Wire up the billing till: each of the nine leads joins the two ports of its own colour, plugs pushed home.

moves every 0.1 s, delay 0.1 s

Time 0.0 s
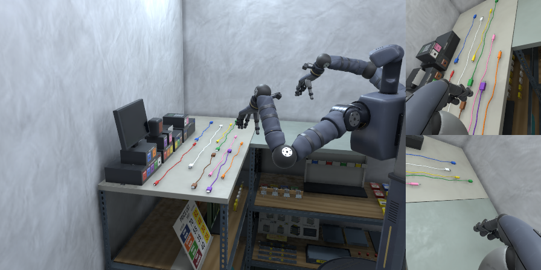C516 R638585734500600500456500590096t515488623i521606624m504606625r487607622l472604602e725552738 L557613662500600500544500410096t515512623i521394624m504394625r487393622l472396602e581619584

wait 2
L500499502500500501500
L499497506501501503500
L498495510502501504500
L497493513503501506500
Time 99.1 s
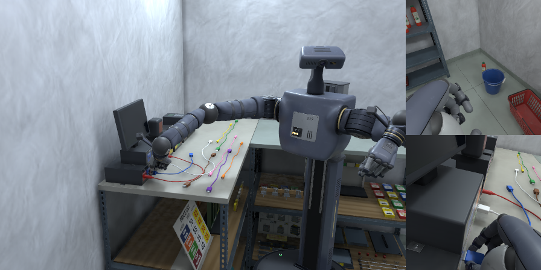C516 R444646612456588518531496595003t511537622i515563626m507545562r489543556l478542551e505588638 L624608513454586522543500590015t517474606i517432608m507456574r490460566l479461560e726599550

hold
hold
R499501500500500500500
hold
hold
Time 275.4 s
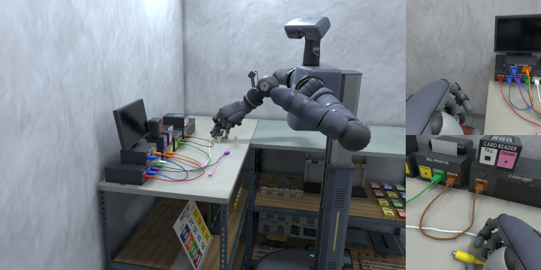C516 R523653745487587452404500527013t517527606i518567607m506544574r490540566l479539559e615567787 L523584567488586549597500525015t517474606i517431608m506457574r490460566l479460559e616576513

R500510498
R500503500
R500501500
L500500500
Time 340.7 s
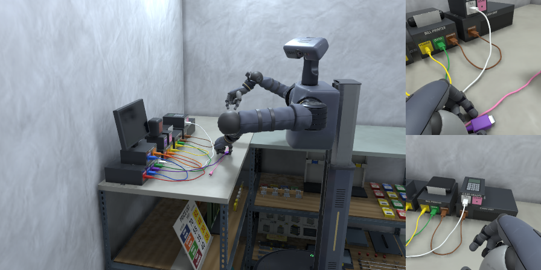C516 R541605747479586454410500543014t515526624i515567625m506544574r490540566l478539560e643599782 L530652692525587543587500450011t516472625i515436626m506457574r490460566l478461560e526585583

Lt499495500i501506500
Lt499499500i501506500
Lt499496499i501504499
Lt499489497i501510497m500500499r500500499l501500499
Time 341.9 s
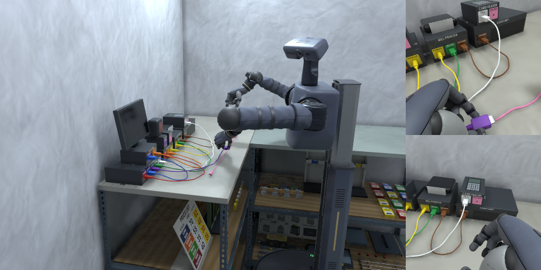C516 R540605747479586454410500543014t515526624i515567625m506544574r490540566l478539560e642599782 L529643691519587546593500462005t515468625i516439626m506456568r490460561l479460555e526580583

L496471497500482501500t501486497i502513496m500500497l500499498
L495472496500482501500t501485495i502514495m500500497r500499498l500499498
L493475495500482500500t502484495i503516495m500499498r500499498
L490477494500482500500t502485495i502514495m500499498l500499499
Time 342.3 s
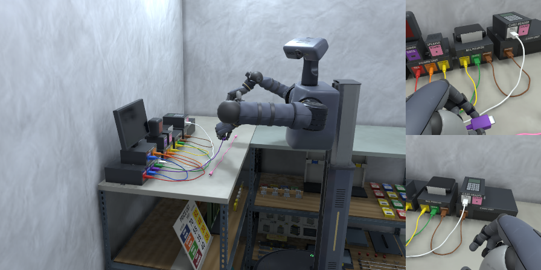C516 R540605747479586454410500543014t515526624i515567625m506544574r490540566l478539560e642599782 L526629689503587550600501493005t515468625i516440626m506456564r490459558l478460552e526572588

L488482493500482500500t502484495i502516494r500499499l500499499
L485486491499482501500t502483495i502518494r499498499
L482490490499483501500t502487496i502513496
L479493489500482500500t501491498i501509498
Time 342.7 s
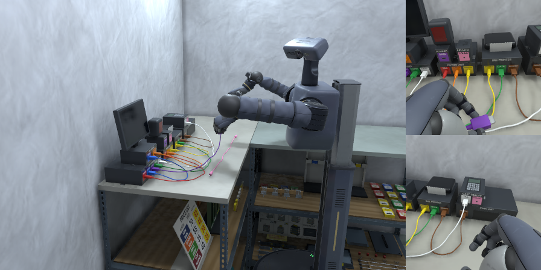C516 R540605747479586454410500543014t515526624i515567625m506544574r490540566l478539560e642599782 L519621685489587548598501520006t515468625i515440626m506455563r490458556l478458551e526568592

L476497487500482500500m500500501r500500501
L475499486500482500500i502510497l501500501
L475500486499482501500m500500502
L475500486499482501500
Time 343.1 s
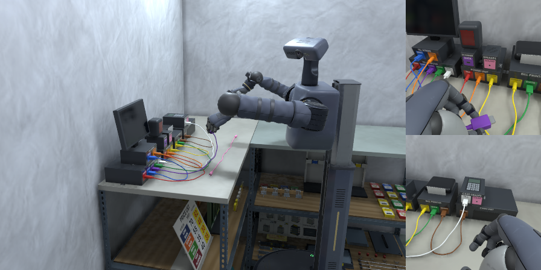C516 R541605747479586454410500543014t515526624i515567625m506544574r490540566l478539560e642599782 L510620680478587545590501543006t515468625i515439627m506455563r490457557l478458551e526568592

L475500486500482500500
L475500486500482500500
L474500486500482500500
L474500487499482500500
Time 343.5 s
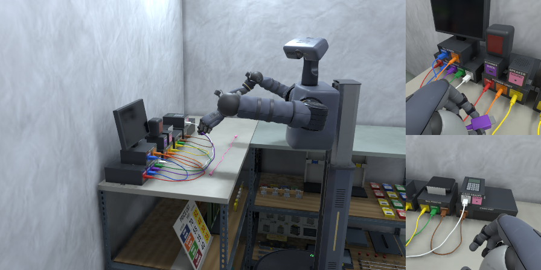C516 R541605747479586454410500543014t515526624i515567625m506544574r490540566l478539560e642599782 L498620674466587536575502566006t515469625i516439626m506455565r490457557l479458552e526569595

L475500487499482501500
L475500487500482501500
L475501488500482500500
L476504490500482500500
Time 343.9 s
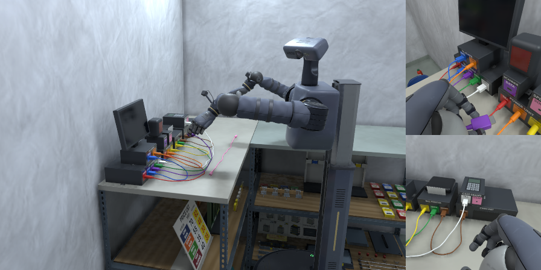C516 R541605747479586454410500543014t515526624i515567625m506544574r490540566l478539560e642599782 L485620666456587523550502586006t515469625i516439626m506455565r490457557l479458552e526571600

L478511495499482500500
L480517500499483500500
L479518504500485501500
L478516506500487501500
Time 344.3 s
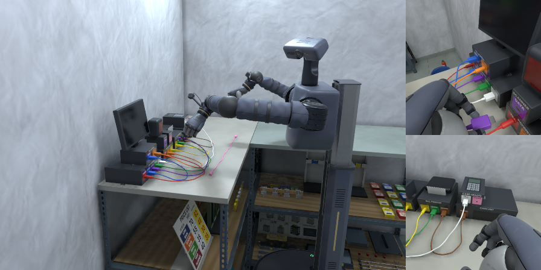C516 R541605747479586454410500543014t515526624i515567625m506544574r490540566l478539560e642599782 L476625664453587511528503596006t515469625i516439626m506455565r490457557l479458552e527574608

L478511506t502489497r500500501e506514525
Re502499500 L480504504500498500500t502488497i501511497r500501500e505513516
L488501501t502486496i501513496m500500499r500500499l500500499
Lt502488497i501511497m500500498
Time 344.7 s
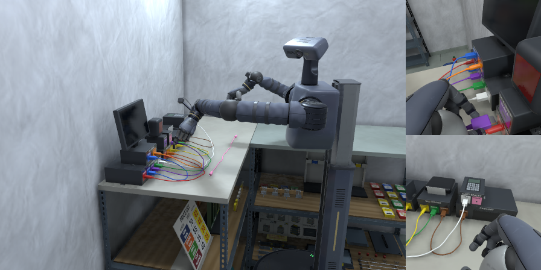C516 R540605747479586454410500543014t515526624i515567625m506544574r490540566l478539560e643598782 L466630666452587505516503599006t515468625i516439626m506455565r490458557l479458552e530581619

L500499500500500501500t502490497i502510497
Lt501491497m499500500
Lm500500501r500500501l500500501
L499501500
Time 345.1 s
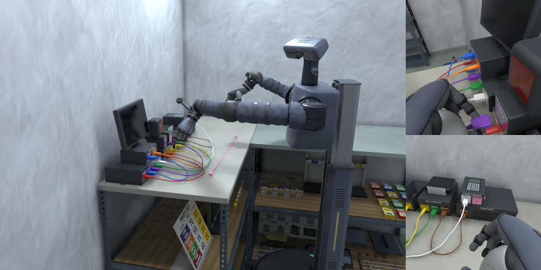C516 R541605747479586454410500543014t515526624i515567625m506544574r490540566l478539560e643598782 L465630667451587505516503599006t516468625i516439626m506455563r490458556l478458551e530581620

L497502499500500501500i501509497m500500501
L495501500
L494500501
L495500502
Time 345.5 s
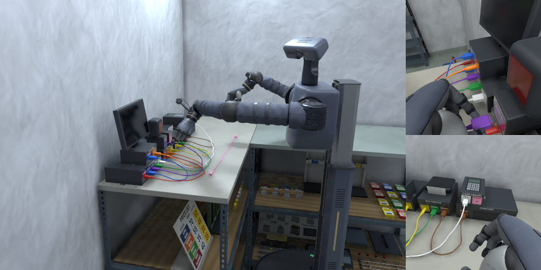C516 R540605747479586454410500543014t515526624i515567625m506544574r490540566l478539560e643598782 L464630667450587505516503599006t515469625i516439626m506455564r490458557l478458552e530582620

L495500502
L495499501
L495499500t502490498i501510497
L496500501t502489497i501512496
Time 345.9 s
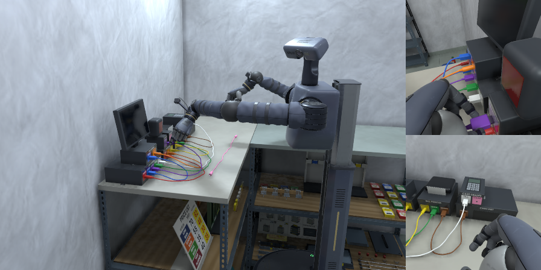C516 R541605747478586454410500543014t515526624i515567625m506544574r490540566l478539560e643598782 L462630667451587505516503599006t514468624i516439626m506455565r490458557l478458552e531582623

Lt503487497i502514496m500500499r500500499l501500499
Lt503486496i502515495
Lt504485496i503517495r500499499
Lt504481494i504522492
Lt505471488i506531486
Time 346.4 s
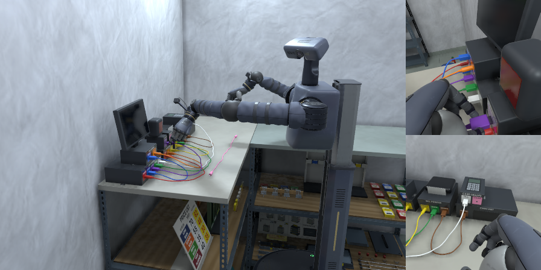C516 R541605747478586454410500543014t515526624i515567625m506544574r490540566l478539560e643598782 L462630667451587505516503599005t514467624i515439626m506455564r490457557l479458551e531582623

L497500501t506466485i507536482
L497501501t506466484
L497501500m500500499
L495501501
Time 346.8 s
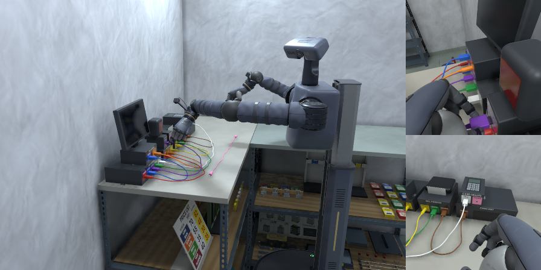C516 R541605747478586454410500543014t515526624i515567625m506544574r490540566l478539560e643598782 L461630667451587505516503599004t514466624i515439626m506455564r490457556l479458551e531582623

L494501503
L493502504
L492502505
L491503505
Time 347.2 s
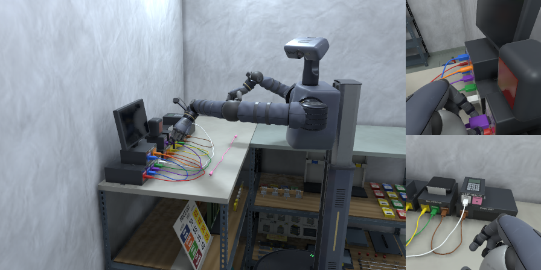C516 R541604747478586454410500543014t515526624i515567625m506544574r490540566l478539560e643598782 L460630668451587505516504599003t513465624i515438627m506455563r490457556l479458551e533582626

L490504506t508469486r500500499
L491504506
L493503506
L493502506t508469486i508538481
